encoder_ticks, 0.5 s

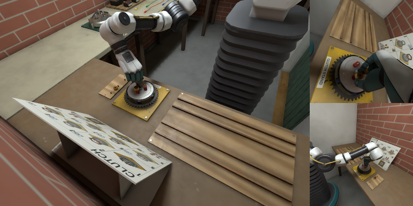R joints 39 32 67 63 -101 -73, 518 -386 88, -1 0 -100, 34 94 0, 9, tips 15 30 125, 15 63 125, 6 44 74, -10 40 66, -22 39 59. Torso joints 424. Base. Camera 917 -18 558, -53 -38 -76, -52 85 -6
2490,2414,2813,2766,904,1219,9,15,30,125,15,63,125,6,44,74,-10,40,66,-22,39,59,424,0,0,2048

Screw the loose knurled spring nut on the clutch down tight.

2378,2448,2972,2753,1039,1476,0,16,44,121,17,51,122,6,44,71,-10,40,63,-21,39,56,424,0,0,2048
